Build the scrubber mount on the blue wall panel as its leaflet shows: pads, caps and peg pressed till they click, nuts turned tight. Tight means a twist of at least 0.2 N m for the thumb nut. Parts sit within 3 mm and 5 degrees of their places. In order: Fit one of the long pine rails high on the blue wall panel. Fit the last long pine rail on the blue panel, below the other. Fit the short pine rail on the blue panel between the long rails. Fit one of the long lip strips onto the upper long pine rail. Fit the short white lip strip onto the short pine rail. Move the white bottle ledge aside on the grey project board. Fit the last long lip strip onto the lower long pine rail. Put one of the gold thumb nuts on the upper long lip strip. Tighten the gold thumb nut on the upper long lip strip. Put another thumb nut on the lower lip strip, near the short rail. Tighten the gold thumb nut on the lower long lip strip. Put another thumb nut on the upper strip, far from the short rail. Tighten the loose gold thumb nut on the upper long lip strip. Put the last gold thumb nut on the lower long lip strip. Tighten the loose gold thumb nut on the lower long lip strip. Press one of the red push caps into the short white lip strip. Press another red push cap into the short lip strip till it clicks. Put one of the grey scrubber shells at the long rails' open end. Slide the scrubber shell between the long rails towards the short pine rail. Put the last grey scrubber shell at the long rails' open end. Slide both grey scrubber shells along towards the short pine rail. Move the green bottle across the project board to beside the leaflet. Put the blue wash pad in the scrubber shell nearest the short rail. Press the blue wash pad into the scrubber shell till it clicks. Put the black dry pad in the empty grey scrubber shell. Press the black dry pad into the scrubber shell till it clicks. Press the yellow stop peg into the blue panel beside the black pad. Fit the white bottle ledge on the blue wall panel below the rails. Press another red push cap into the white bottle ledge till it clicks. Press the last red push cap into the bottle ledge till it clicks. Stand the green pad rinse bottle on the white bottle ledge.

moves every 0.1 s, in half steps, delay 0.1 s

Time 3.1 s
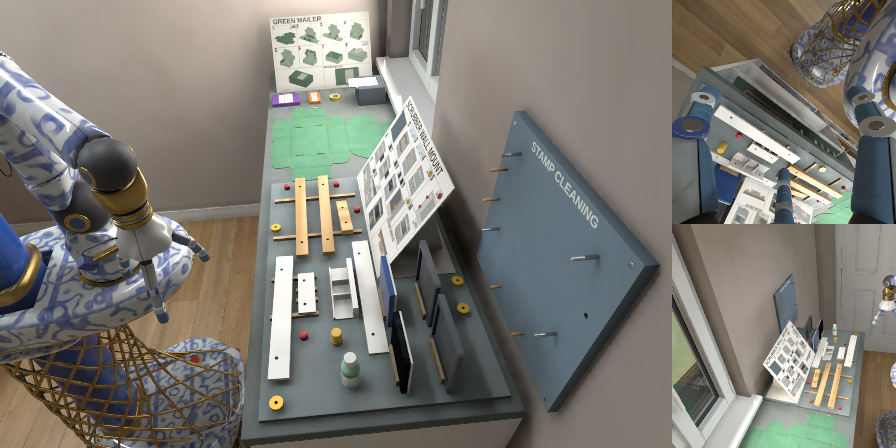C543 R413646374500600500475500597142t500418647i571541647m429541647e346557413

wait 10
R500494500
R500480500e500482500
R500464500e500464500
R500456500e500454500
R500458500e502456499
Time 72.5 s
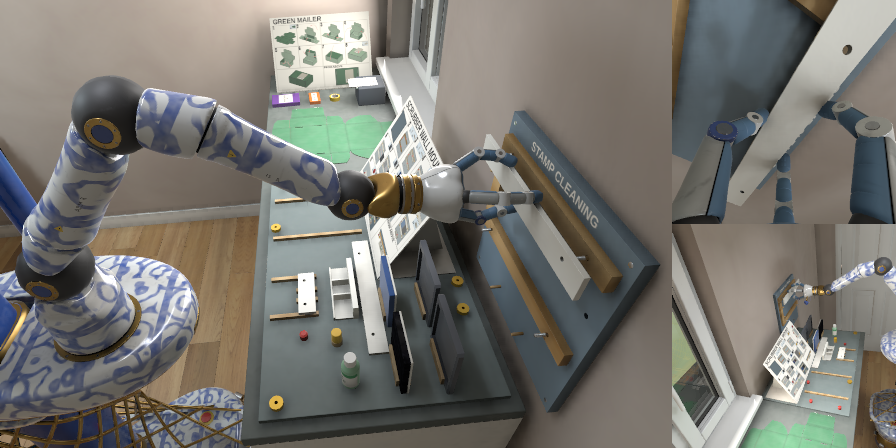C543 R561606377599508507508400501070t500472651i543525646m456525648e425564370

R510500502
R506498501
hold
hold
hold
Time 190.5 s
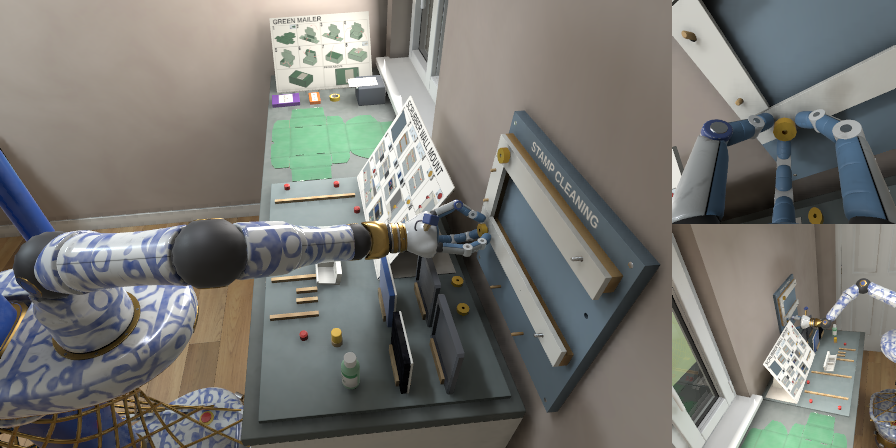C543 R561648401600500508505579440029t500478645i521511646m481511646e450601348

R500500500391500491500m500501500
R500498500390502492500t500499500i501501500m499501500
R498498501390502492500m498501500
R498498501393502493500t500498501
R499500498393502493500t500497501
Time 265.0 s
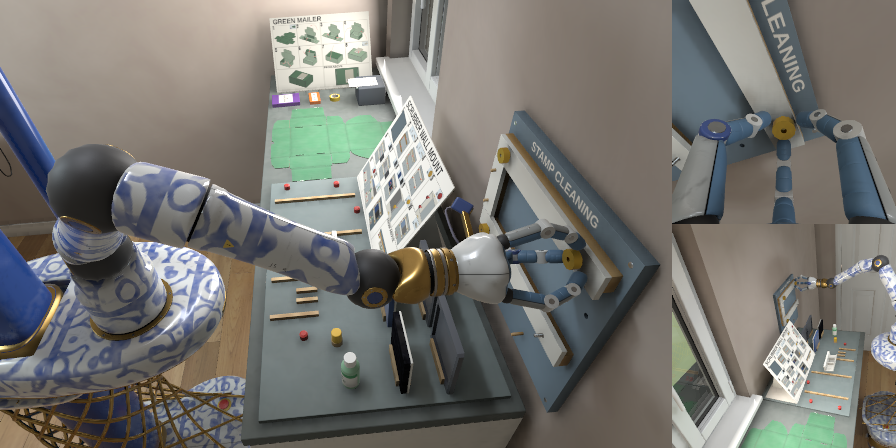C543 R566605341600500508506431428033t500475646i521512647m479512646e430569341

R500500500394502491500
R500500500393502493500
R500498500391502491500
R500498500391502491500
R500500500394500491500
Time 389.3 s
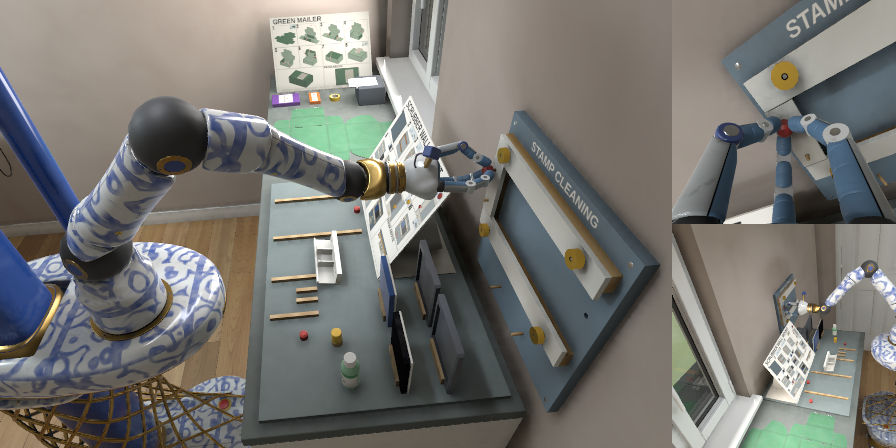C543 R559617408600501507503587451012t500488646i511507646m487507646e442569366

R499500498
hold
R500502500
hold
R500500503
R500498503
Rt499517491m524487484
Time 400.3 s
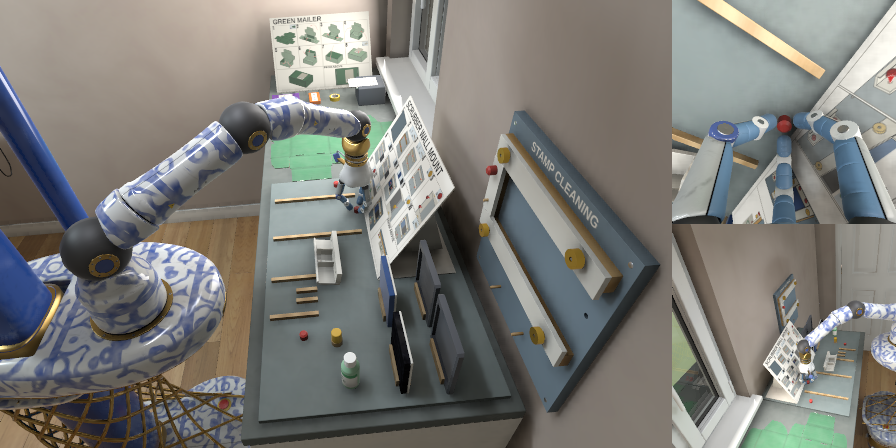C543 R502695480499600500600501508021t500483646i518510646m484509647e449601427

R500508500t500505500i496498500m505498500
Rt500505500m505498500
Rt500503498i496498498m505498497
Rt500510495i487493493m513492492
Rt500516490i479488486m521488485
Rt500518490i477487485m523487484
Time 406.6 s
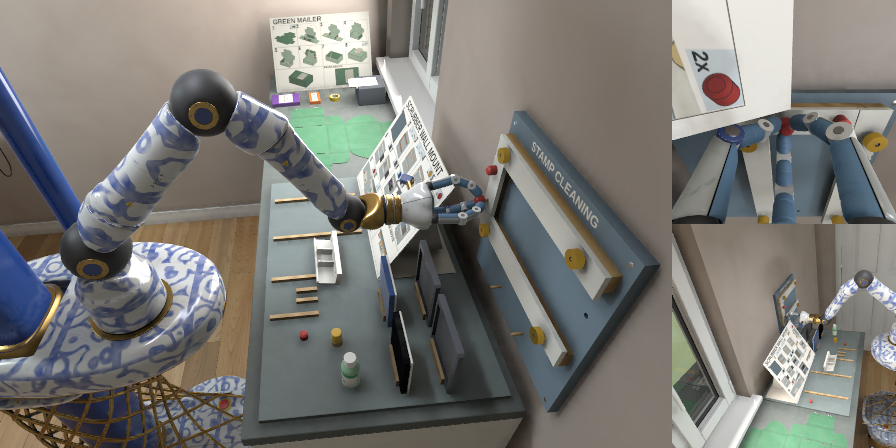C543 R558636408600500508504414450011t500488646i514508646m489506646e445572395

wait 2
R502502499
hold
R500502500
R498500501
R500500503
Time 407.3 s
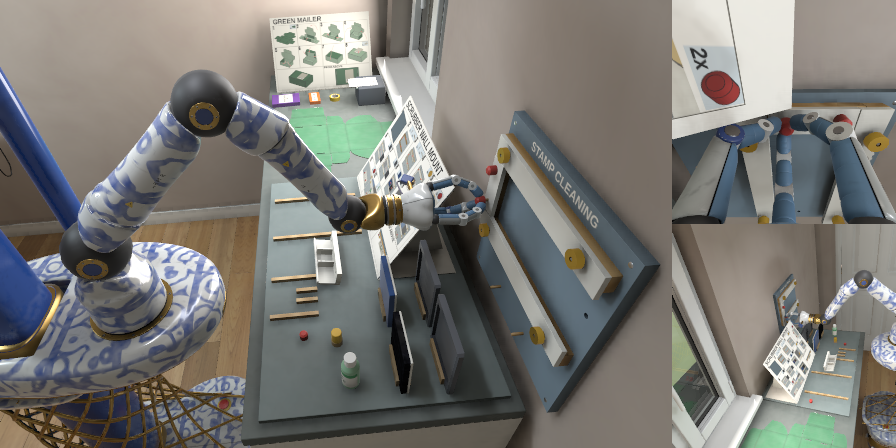C543 R559636408600500508504414450011t500488646i514508646m489506646e445572395

R500498503
Rt501516491i476488485m523489485
R500496500
hold
R500498497
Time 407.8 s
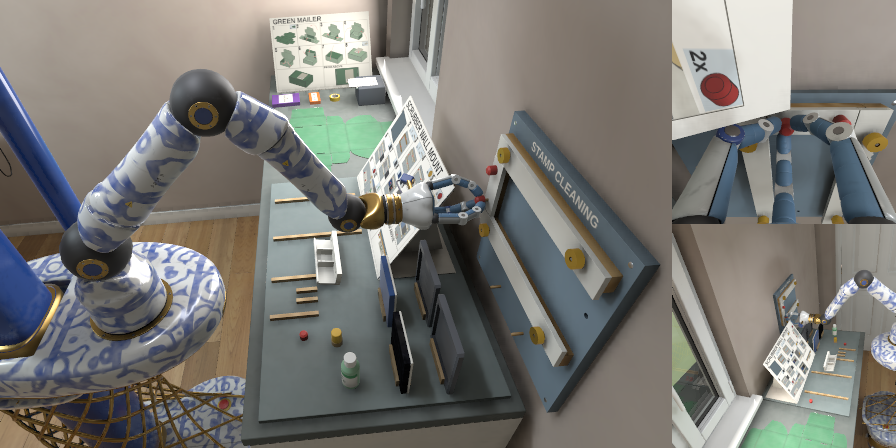C543 R559636408600500508504414450011t500488646i514508646m489506646e445572395

R500500497
R500502497
R500504500
hold
R500502503
R498500504
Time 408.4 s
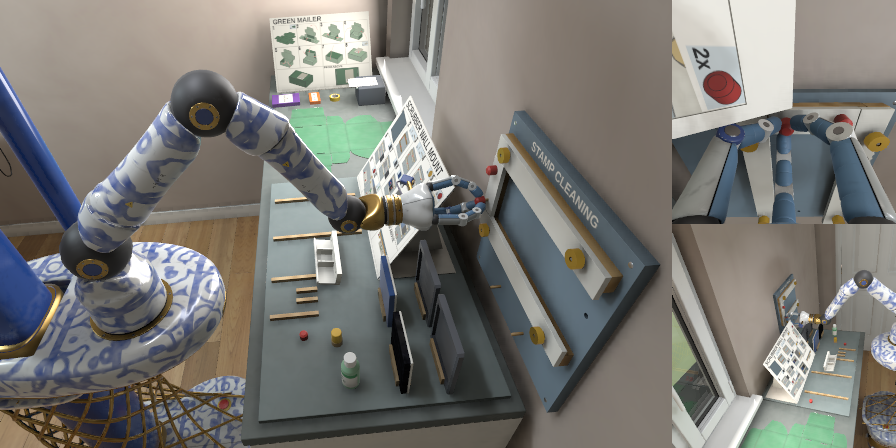C543 R559636408600500508504414450011t500488646i514508646m489506646e445572395

R499498506
R501498502
R502498496
R505498496
hold
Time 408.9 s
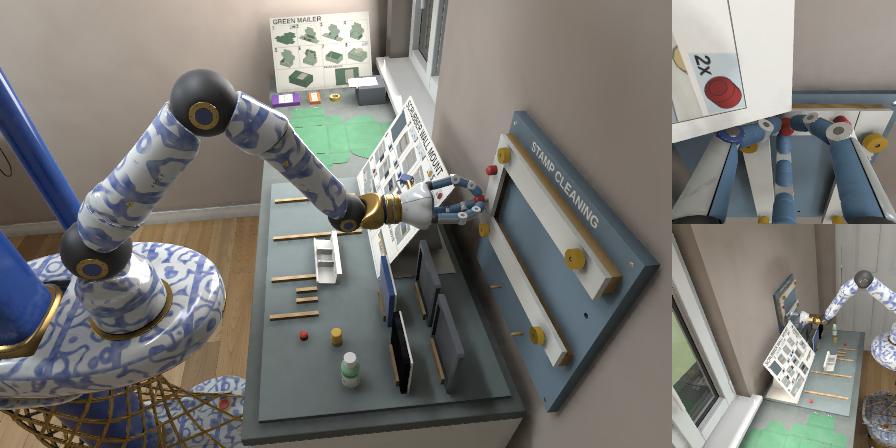C543 R558636408600500508504414450011t500488646i514508646m489506646e445572395

R504500499t501516491i477487484m523490485
hold
hold
R497500500
R489500499
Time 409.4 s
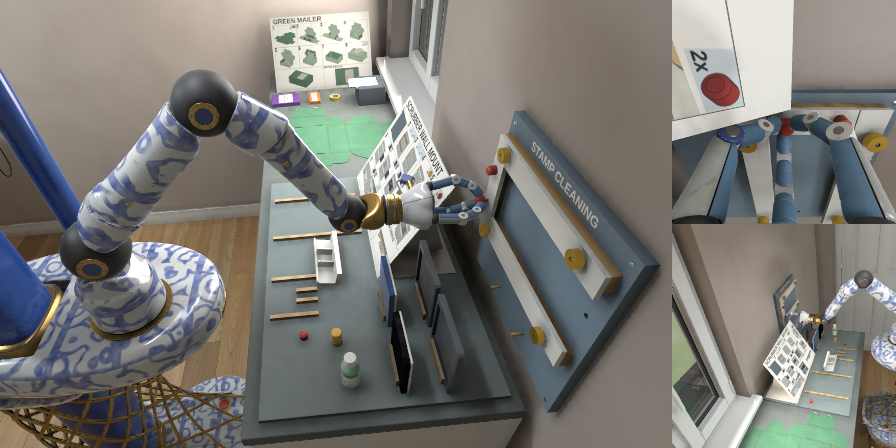C543 R559636408600500508504414450011t500488646i514508645m489506646e445572395

hold
hold
R500500500
hold
hold
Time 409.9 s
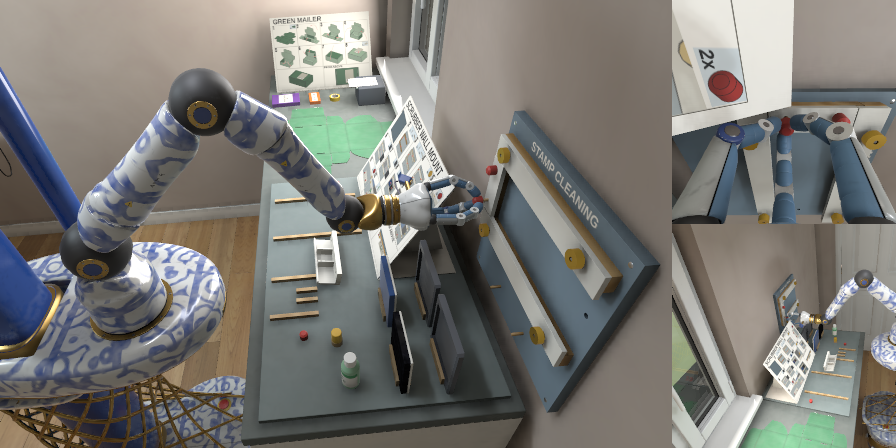C543 R557636408600500508504414450011t500488646i514508645m489507646e445572395

hold
R506500501
R508498501498502501500
R507498499
hold
hold
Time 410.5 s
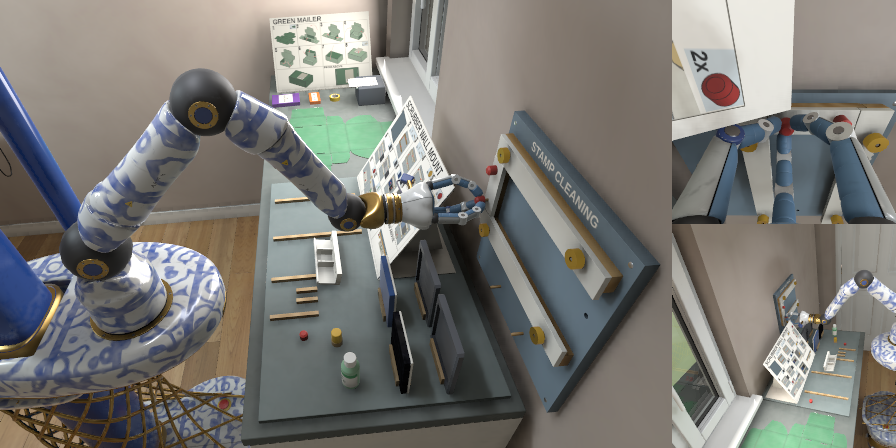C543 R559636408600501507504413450011t500488646i514508645m489507646e445572395

hold
R500502500
hold
hold
R498500501
R500498503t501516491i477487485
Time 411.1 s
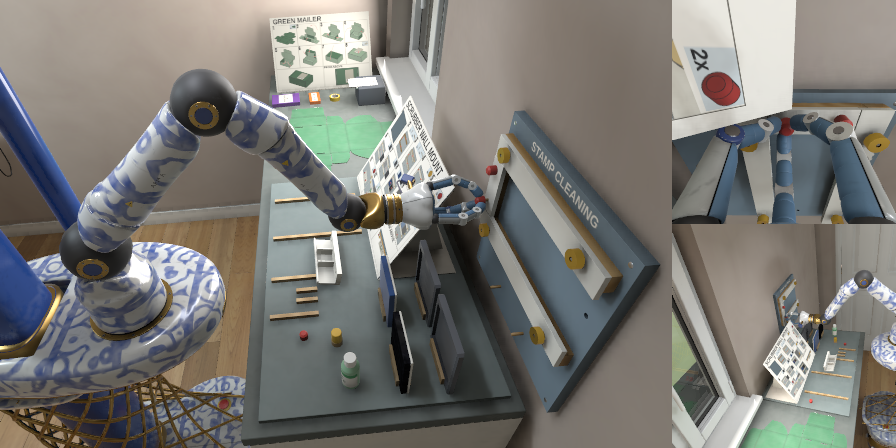C543 R559636408600501507504413450011t500488646i514508645m489507646e445572395

Rt501516491
R500496500t501516491
Rt501516491
R500498497t501516491
Rt501516491
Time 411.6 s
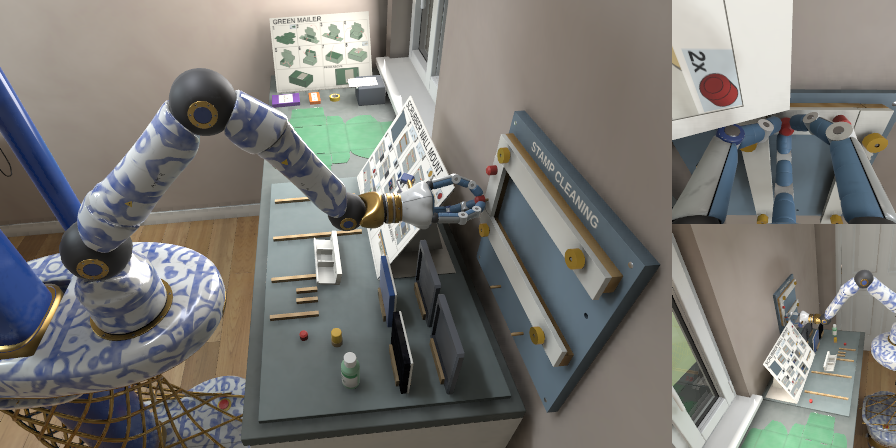C543 R559636408600501507505413450011t500488646i514508645m489507646e445572395

R500502497t501516491
Rt501516491
R500504500t501515492
R500502503t501515492
R499500506t501515491
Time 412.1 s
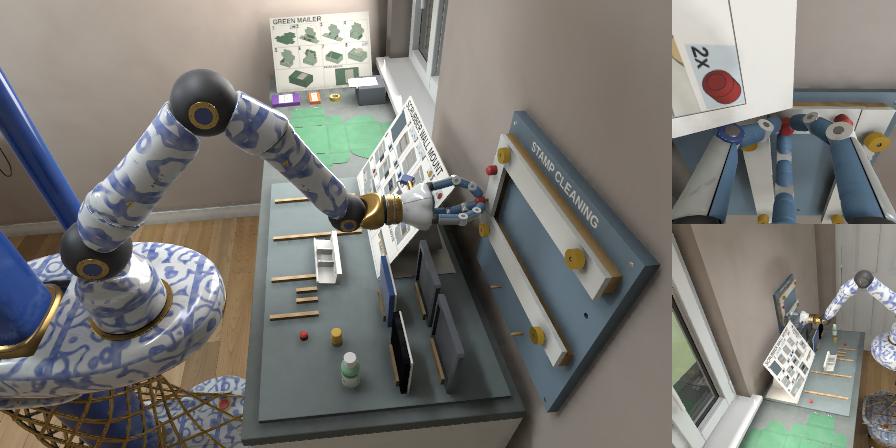C543 R559636408600501507504413450011t500488646i514508645m489507646e445572395

R499498506t501516491
R500496503t501516491
R501494502t501515491i476488484
R502498499t501515491
R502500496t501515491
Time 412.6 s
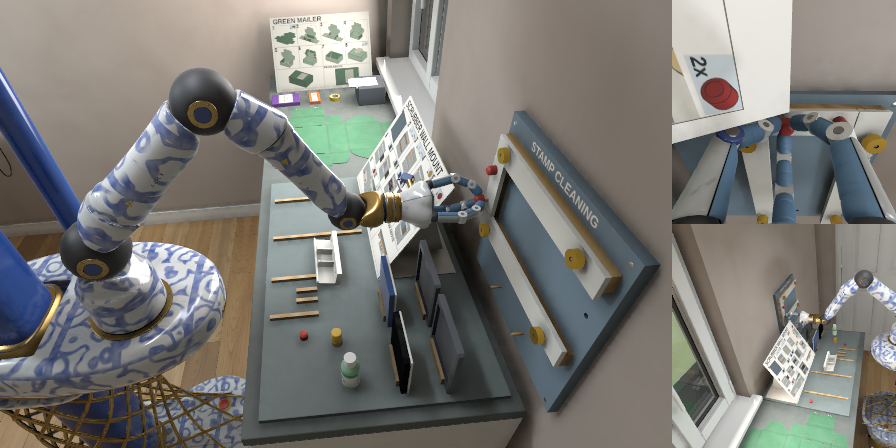C543 R558636409600501507504413450011t500488645i514508645m489507646e445572395

R505502496t501515492
Rt501515492
Rt501515492
Rt501515492
R504500499t501515492
Rt501515492
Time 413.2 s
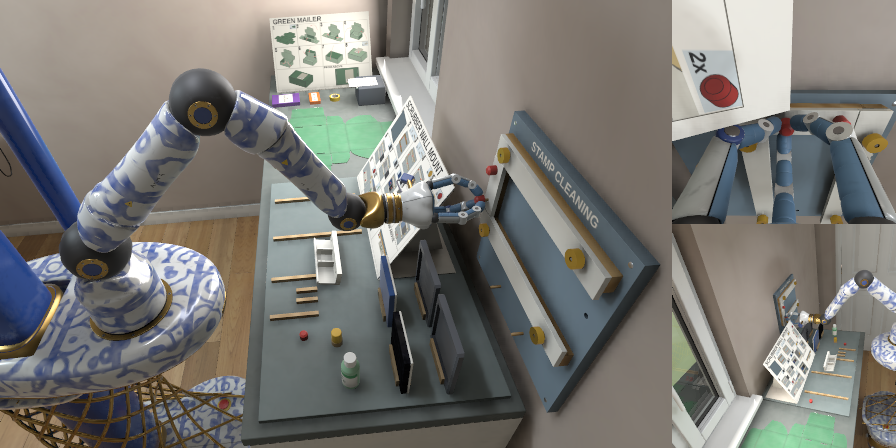C543 R559636408600501507504413450011t500488645i514508645m489506646e445572395

Rt501515491
R499502498t501515491
R493502498t501515491
R492500499t501515492i477487484
Rt501515492e496498508
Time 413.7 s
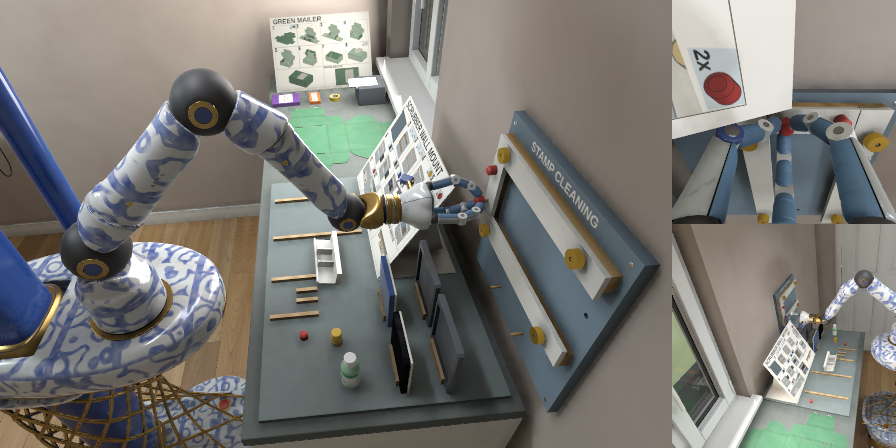C543 R558636408600501507505413450011t500488645i514508645m489507646e445572395

Rt501515492
Rt501515492
Rt501515491
R504500499t501515491
R508500501t501515491
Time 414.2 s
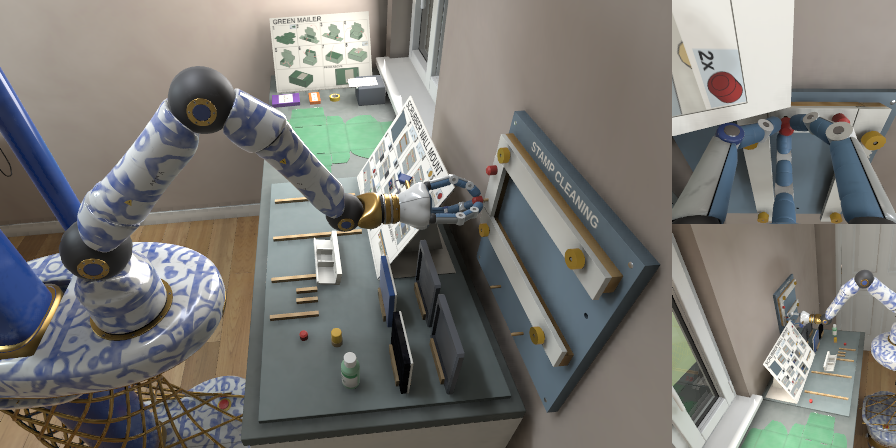C543 R558636408600501507504413450011t500488645i514508645m489506646e444571396

R507500499t501515492
R503498497502498499500t502515492
R502500499t502515492
R500502500500500500500t502515492i476488484
Rt502515492
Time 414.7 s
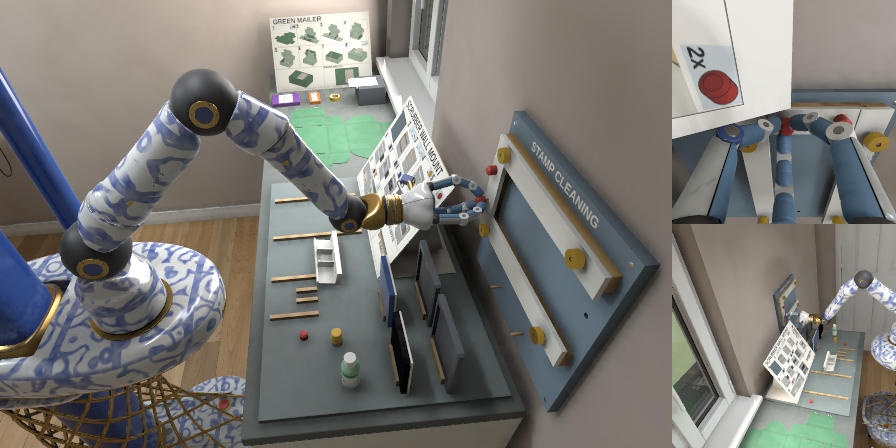C543 R559636408600500508504414450011t500488645i514508645m489506646e445572396

R498500501t502515492
R500500503t502515492
R500498503t502515492
Rt502515492
R500496500t502515492
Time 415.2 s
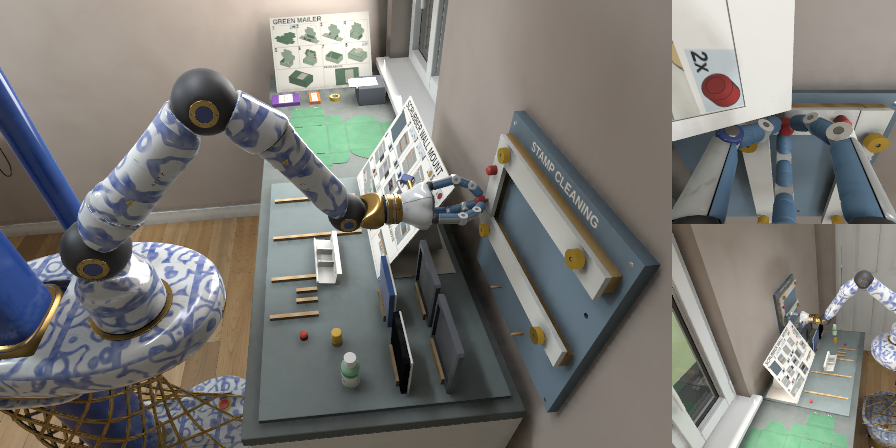C543 R559636408600501508504413450011t500488645i514508645m489506646e445572396

R500496497t502515492
R502498496t502515492i476487483
R502502496t502515492m522490485
R500504497t502515492i476487484
R500504500t502515491
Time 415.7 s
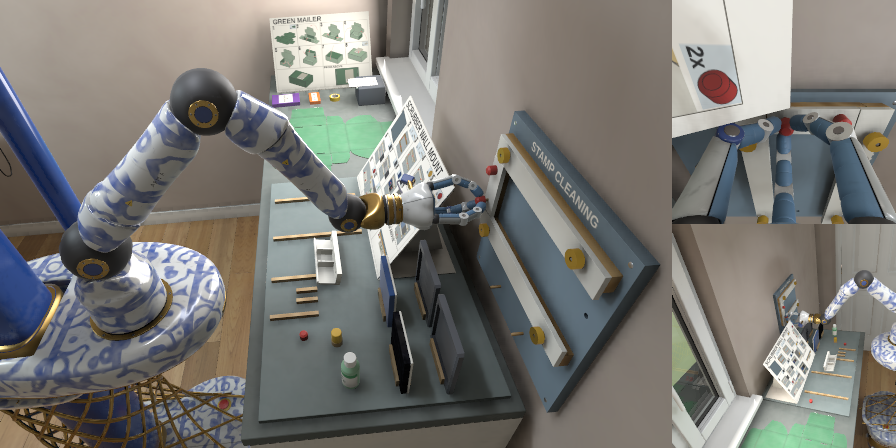C543 R559636408600501508504414450011t500488646i514508645m489506646e445572396

R500504503t502513493i479489487m520492488
R499502506t502509495i483491490m516494491
R499498506t502509496
R501496504t502511494i479489487m518492489
R501494502t502513493i478488485m521491487
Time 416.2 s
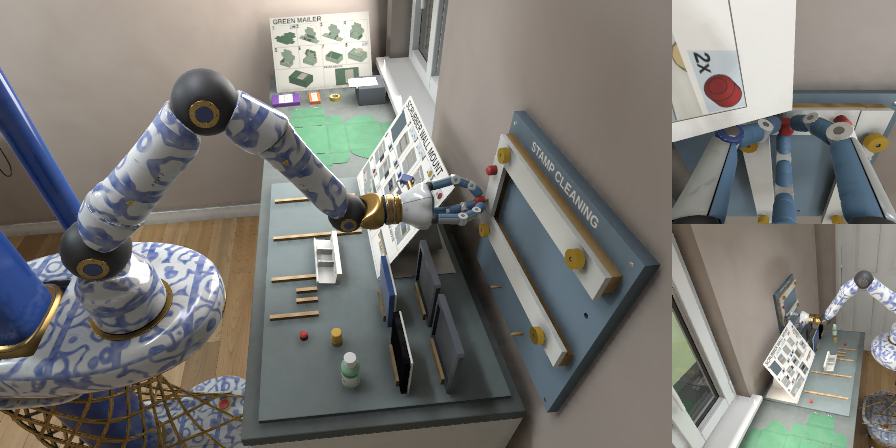C543 R559636408600501508504413450012t500488646i514508645m488506646e445572396

R502494499t502516491i476486483m523490485
R502496496t502515491
R500498497t502515492
R502502499t502515492i476487484
R503502500t502515492i477487484
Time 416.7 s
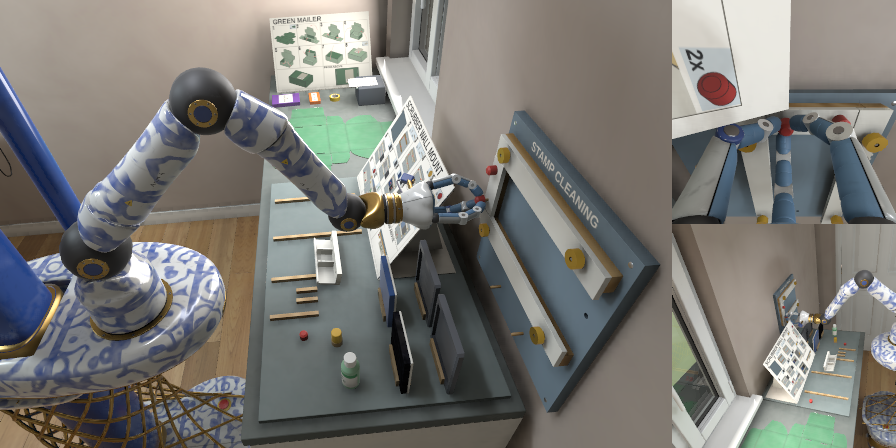C543 R559636408600501508504413450011t500488646i514508645m488506646e445572396

R504502502t502513493i480489487m520492488
R503500500t501510495i483491490m516495491
Rt501510495i482490489
Rt501510495
Rt501510495
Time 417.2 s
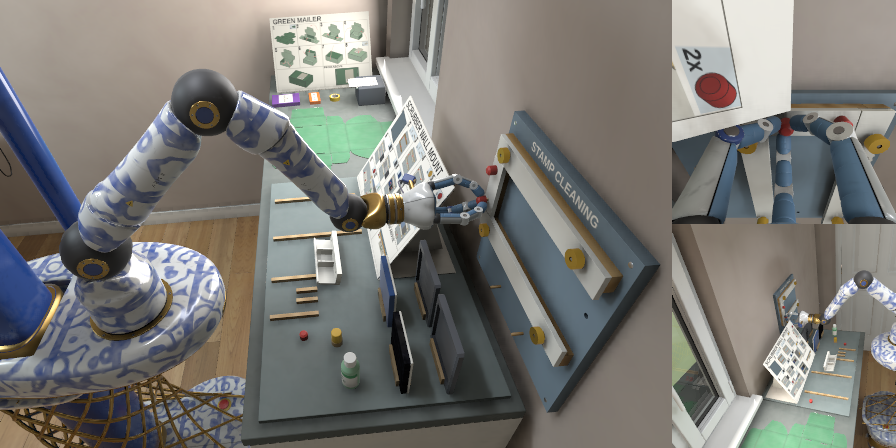C543 R559636408600501508504413450012t500488646i514508645m488506646e445572396

R500500500t502512494i480489487m519493489
R506500501t502514493i478488485m521492487
R514500501t502514493i477487485m521491487
R517500502t502514493
R514498501t502514493
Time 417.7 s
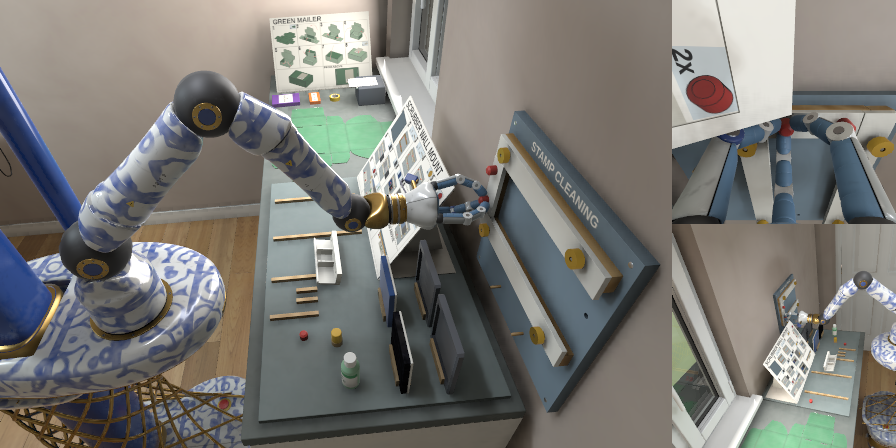C543 R561636408600501508504413450011t500488646i514508645m488506646e446573396

R514500501t502516491i475486482m524490484
R511500501t502519489i472484479m527488481
R506500501t502521487i470483476m529487479
R500500500t502521487
R496500501t502521487i471484478
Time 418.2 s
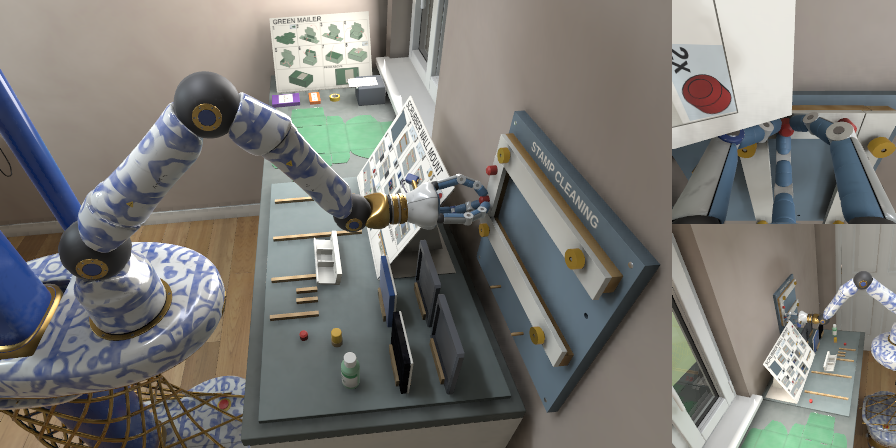C543 R561636408600501508504413450011t500488645i514508645m489506645e446573396

R493500501t502520488
R493498501t502520488
Rt502520488i471483478
Rt502520488i470483477
Rt502520488i470483476
Rt501516491i476486483m523490485
Rt500506498i491495496m508496496
Rt500499500i501500500m499500500
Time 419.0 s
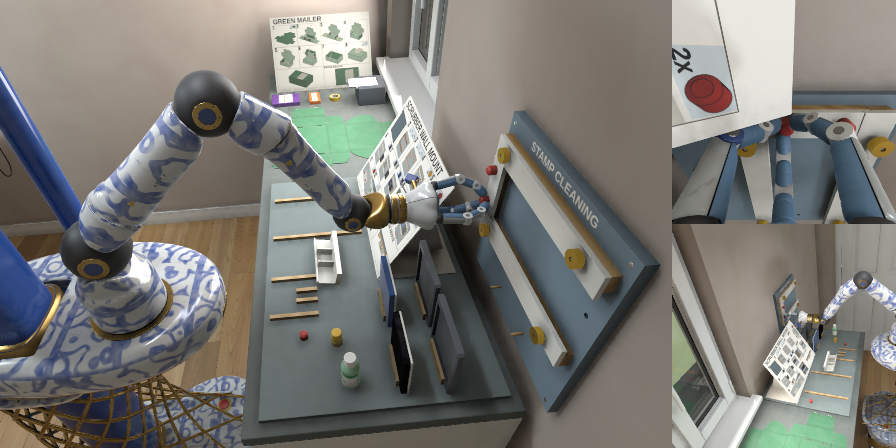C543 R561636408600501508504413450012t500488646i514508645m488506646e446573396

R494500499t500499500i501501500m499501500
Rt500499499i501501499m499501499
Rt500498499i501501499m499501499
Rt500493500i504502500m495503500
Rt500489501i508505501m492505501
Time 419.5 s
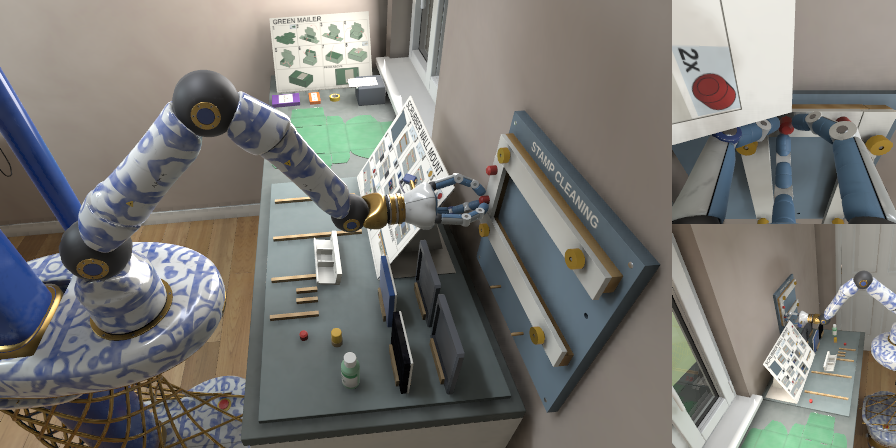C543 R560636408600501508504413450018t500485645i516510645m486507646e445573396

Ri507504501m493505501
Ri504502501
Rt500498500i500500501
Ri499499500m499501500
R497498500
R480498498
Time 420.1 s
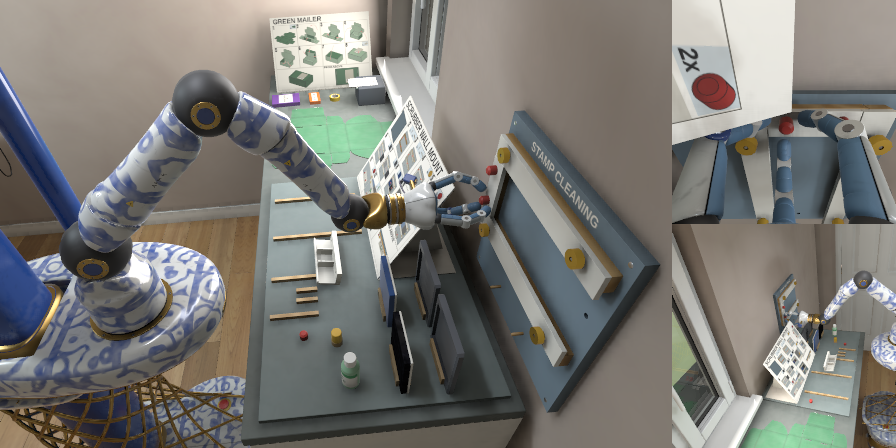C543 R560636408600501508504413450035t500475646i523513647m478513647e445573396

R462494498
R445482496
R435470494
R430464493
R430464493
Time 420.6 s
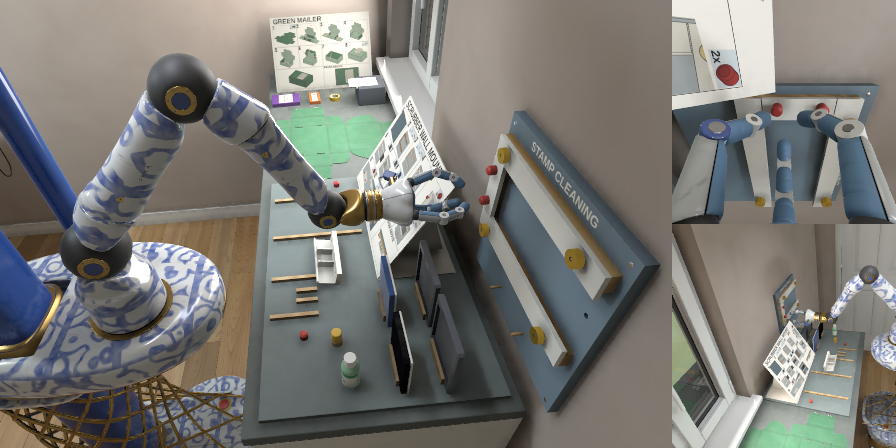C543 R545631407600501508505413450035t500475646i522513646m478513647e436564394

R442470496
R459478497
R479488499
hold
hold
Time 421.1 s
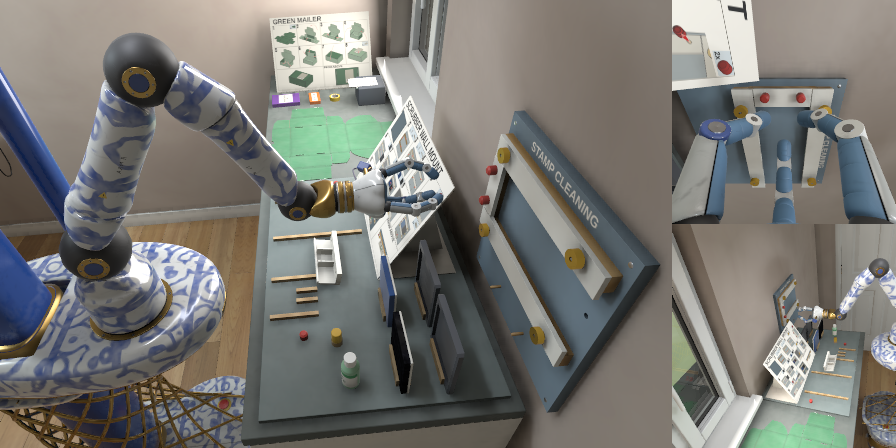C543 R536626406600501508505413450035t500475646i522513646m478513647e428558392

hold
Rt500499500i501501500m499500500
Rt500487503i511507503m489506503
Rt500458503i536521503m464521503
Rt500438493i559534491m443533492
Rt500434479i561535479m439535479
Rt500456479i542524478m457525478
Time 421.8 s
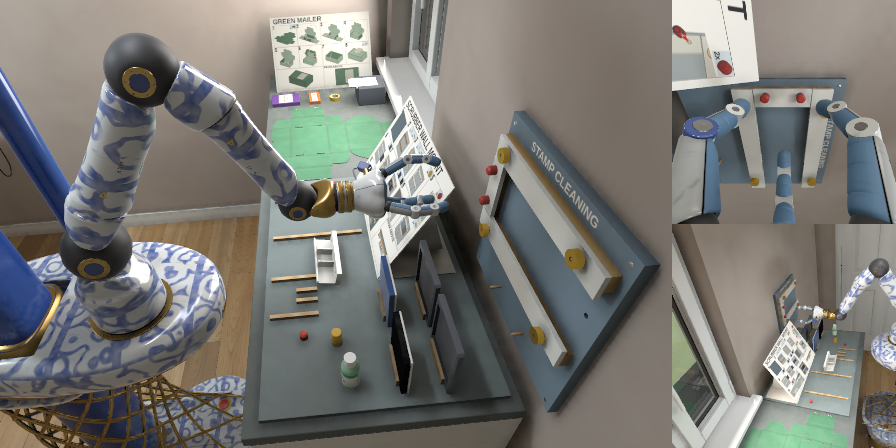C543 R536626406600501508504413450133t500425647i564537648m436537648e428558392

Rt500477485i521512485
Rt500489492
Rt500495495
Rt500499497
R496498498t500503501i497498502m503498501
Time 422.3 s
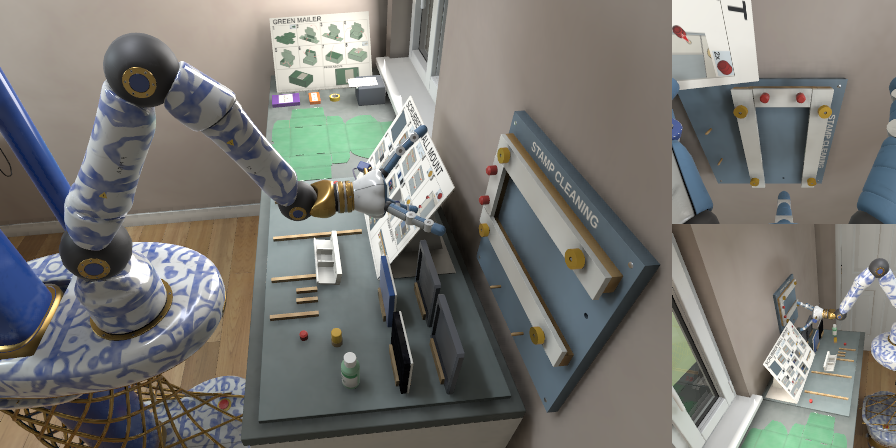C543 R536626406600501508504413450142t500392628i595555629m404555629e428558392

R484494493504500499500t500507506i491495506m508495505
R471492480510500500500t500513511i489493509m511494508
R468500451517500502500t500512510i489494509m511494509
R472510425523500502500t500512509i490494508m510494508
R483524410525498502500t500509506i493496505m507496505
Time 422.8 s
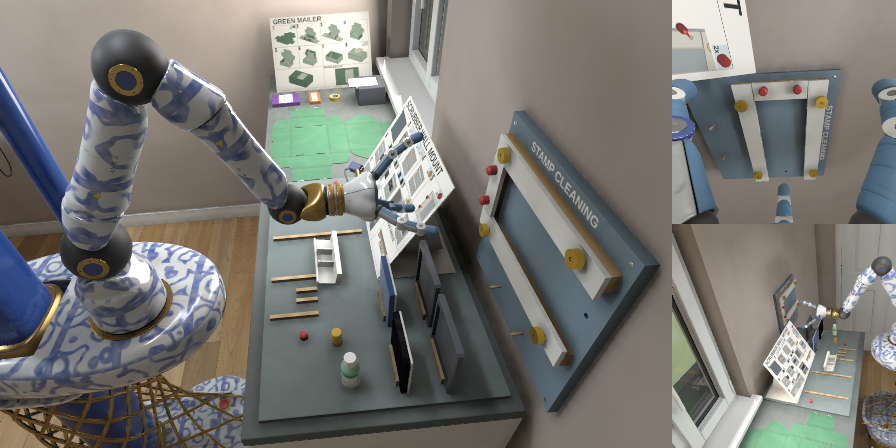C543 R531625401600500508505417444142t500403637i585549637m415549636e425556390

R492534405528498503500t500504503i494496504m507496505
R504540404525500502500t500503502
R510542406525500502500t500500499i496498502m503498502
R516546412525500502500t500508503i487493506m512493505
R521552415524500501500t500500499i498499501m503499501
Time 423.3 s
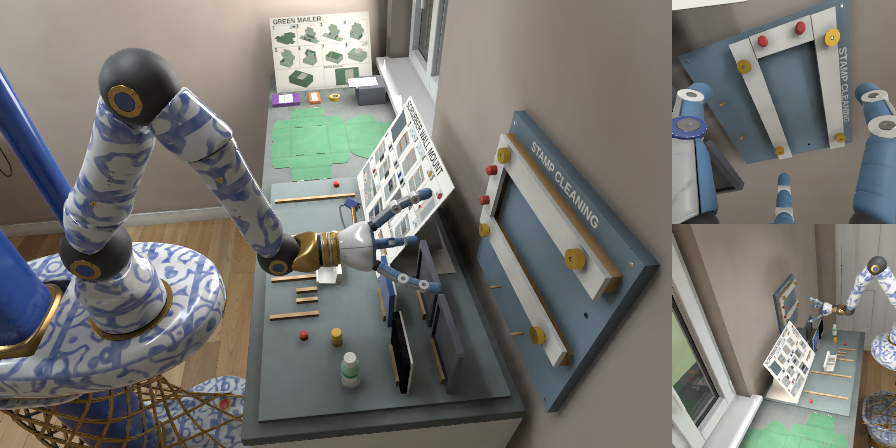C543 R530634377600501509507433426142t500411643i576544643m424544643e432560379

R530556426523500502500t500506503i491495504m511494505
R536558440521500503500t500497500i506503498m494503498
R534548466514500501500t500498500i505503498
R528534487508500501500e532536495
R517516499i503502498m497502498
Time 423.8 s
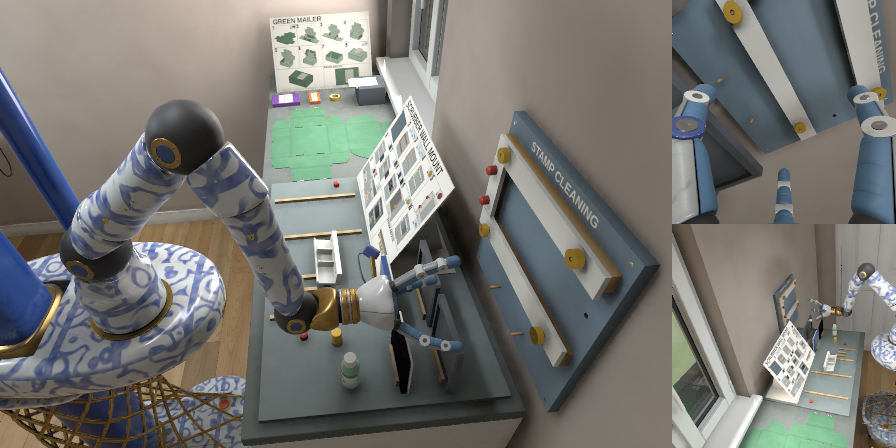C543 R538649360600500509508449414142t500413644i574543645m426543645e448574369

hold
hold
R498500501
R500502500
R506510501
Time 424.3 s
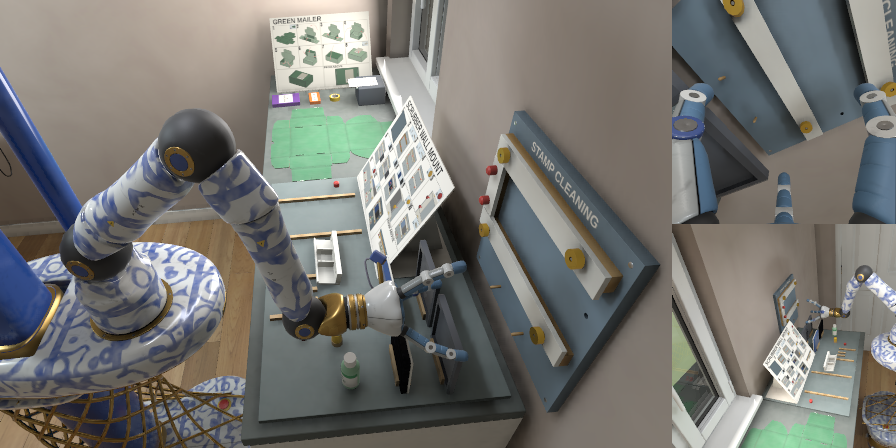C543 R539650360600501509508450414142t500412643i576544644m424544644e448574369

R511520501
R510522502
R504522502
R500522500
R499528498
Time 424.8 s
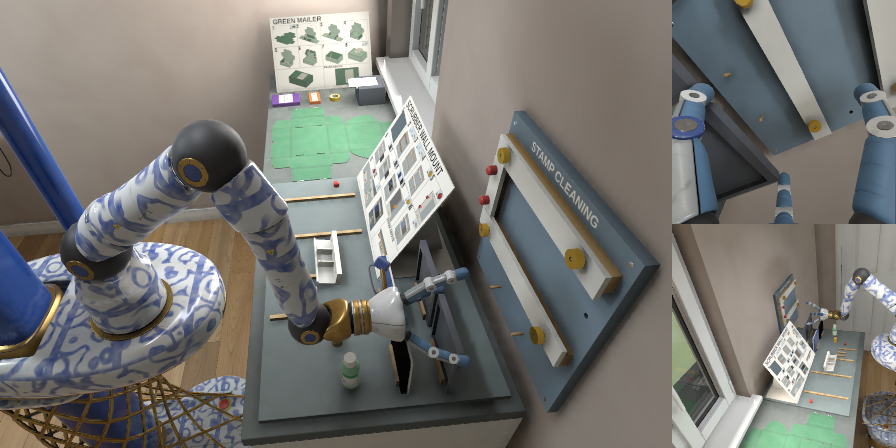C543 R541655360600500509508450414142t500413644i576544644m424544644e451578369

R500532500
R500530500
R500518500m500499500
Rt500498499
hold
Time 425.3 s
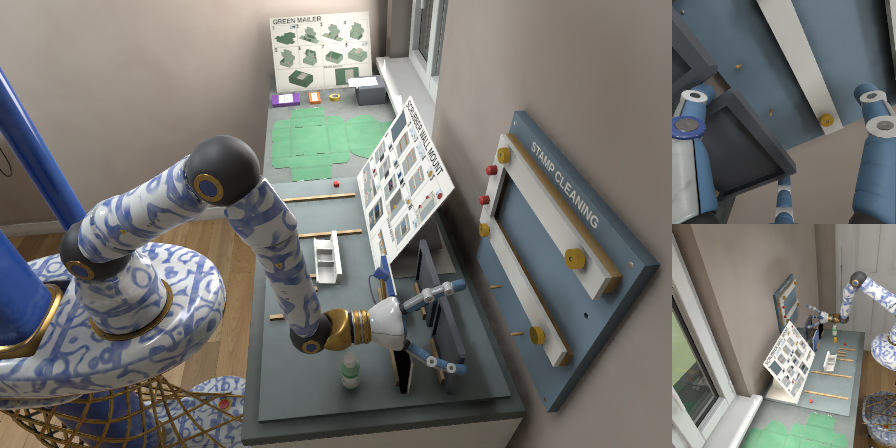C543 R541662360600501509508450414142t500413644i576544644m424544643e455584368

hold
Rt500503502i497498502m502498502
Rt500509503i492496503m507496503
Rt500512503i489494503m499500500
Rt500499500i491495502
Rt500496499i491495501m499499500
Ri490494500
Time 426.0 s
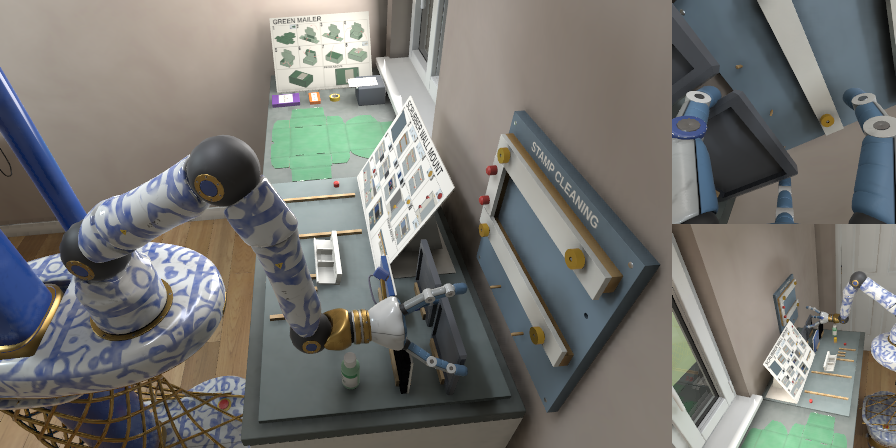C543 R541661360600501509508450414142t500418645i566538647m423546642e455584368

Ri490494499
Ri491494499
Rt500509504i497498501m507496504
Rt500518506i487493502m519489507
Rt500527507i477487500m531482508
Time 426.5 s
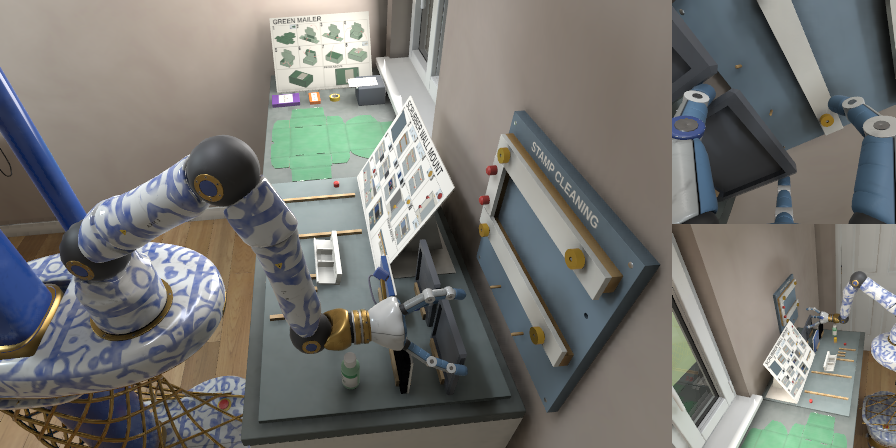C543 R541662360600501509508450414140t500416645i553531647m425544644e455584368

Rt500527506i474485498m533478508
Rt500528505i478487496m534472508
Rt500530504i488493497m529468508
Ri495497498m527466507
Ri499500500m525464507
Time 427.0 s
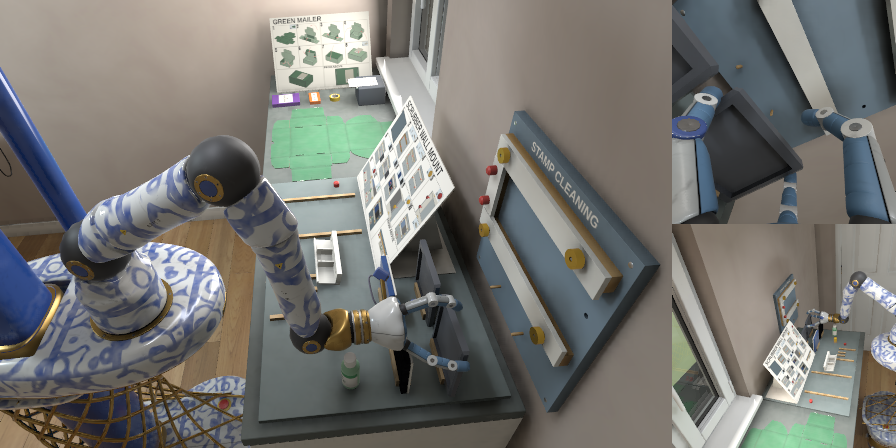C543 R541662360600501509508450414111t500420647i524514644m434550645e455584367

hold
R500496500
R500482500t501529504i501500500m525463507
R500466500
R499454498
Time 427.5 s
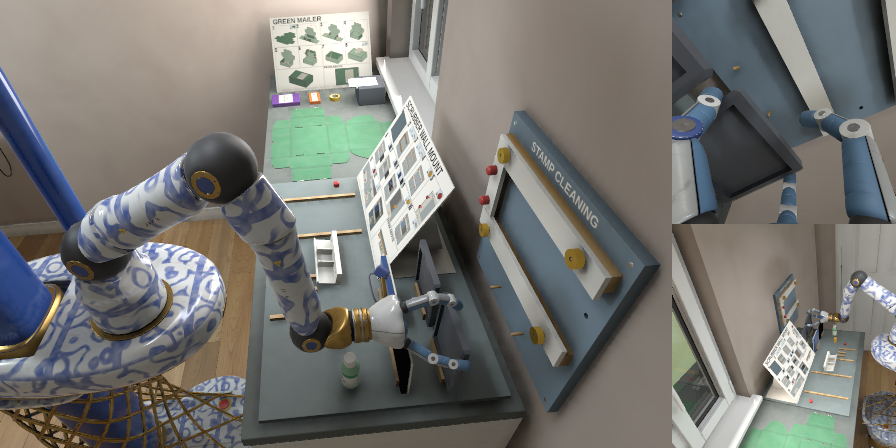C543 R541659360600501509508450414112t500420646i524514645m432549645e454583368

R501444494t501530504m525462507
R507432476t501530505
R511422457500500497500t501530505m525462507
R516420440t501530505m525463507
R521426431t501530505
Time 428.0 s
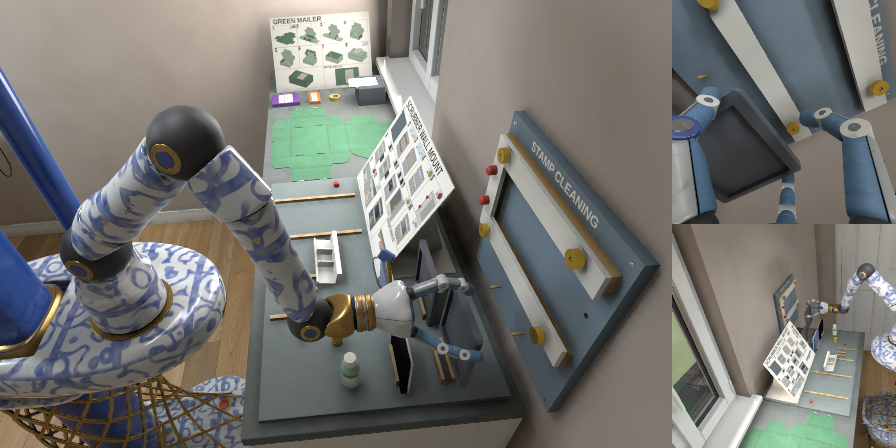C543 R543642354600500509508450414113t500420645i525514644m430548645e446572367

R524432426500498497500t501530505e479484481
R525434420t502530505
R528438420t502530505m525463507
R529440419500500497500t502530505
R533444421t502530505
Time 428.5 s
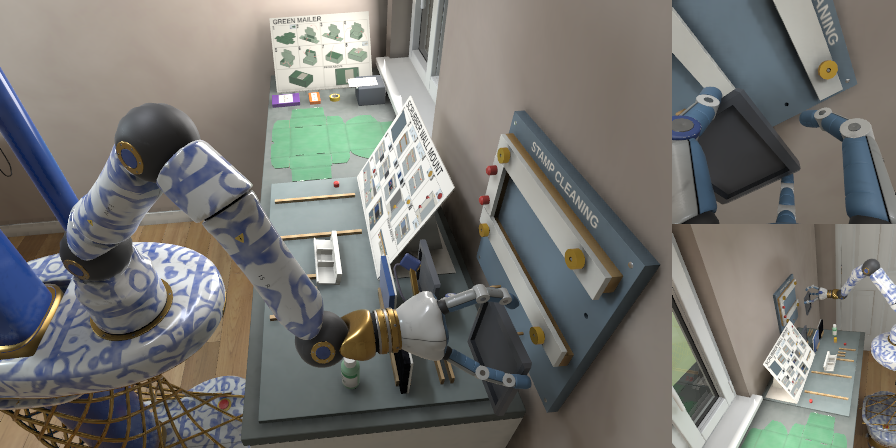C543 R550625333599498510508450413113t500420645i525514644m429547645e440568361

R538446420500500497500t502530505
R542446422t502530505
R548448427500500497500t502530505m525463507
R561452445t502530505
R569460464502502496500t502530505
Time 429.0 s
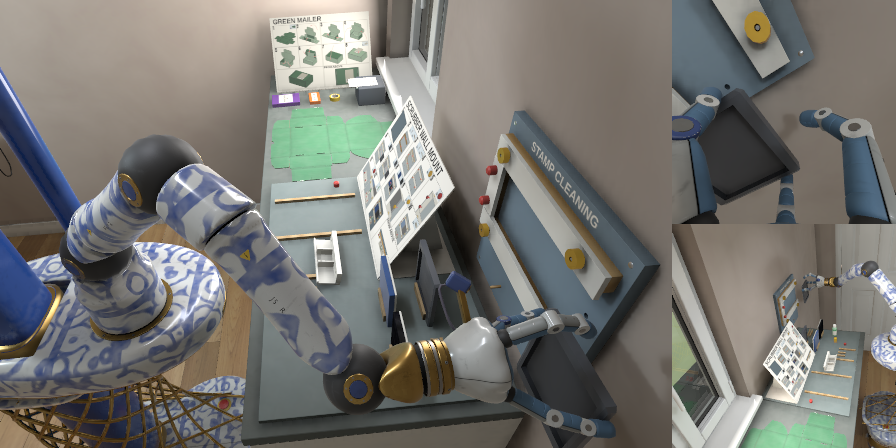C543 R562611313599496511508451413114t500420645i525514644m428546645e442574352

R559476493t502530505
R541492513t502531505
R523496515t502530505
Rt502530505
Rt502530505
